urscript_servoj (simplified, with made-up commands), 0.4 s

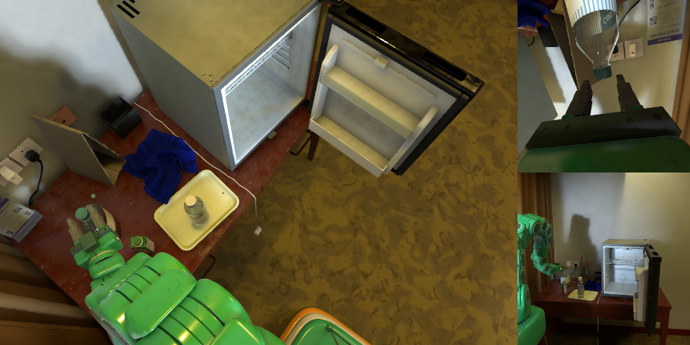R joints -19 16 14 31 16 -27 -19, 825 27 204, 94 -29 -19, 29 96 0, 44. Camera 327 -45 1051, 24 -30 -92, -81 -59 -2
servoj([-0.3322, 0.2871, 0.2509, 0.5362, 0.2840, -0.4645, -0.3326])
rq_move(136)

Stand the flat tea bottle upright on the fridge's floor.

servoj([-0.3431, 0.3297, 0.2488, 0.5116, 0.2256, -0.5020, -0.2645])
